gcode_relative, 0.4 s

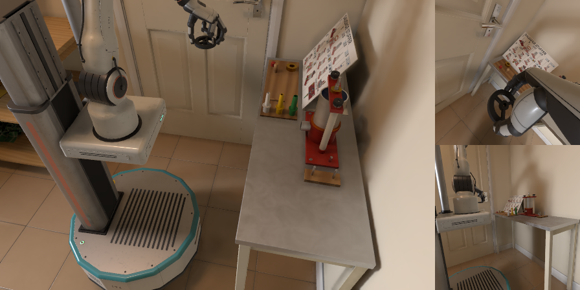R 292 528 940, 0 0 -100, 98 22 0, 90, tips 23 8 177, 33 120 178, 9 120 178, -14 61 79, -31 59 72. Base. Camera 529 -752 1594, -10 69 -71, 99 14 -1

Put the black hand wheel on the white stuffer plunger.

G91 G1 X-0.2 Y0.1 Z0.0 A0.0 B0.0 C0.0 S76.0
M100 (base) 6.9 50.2 -13.4
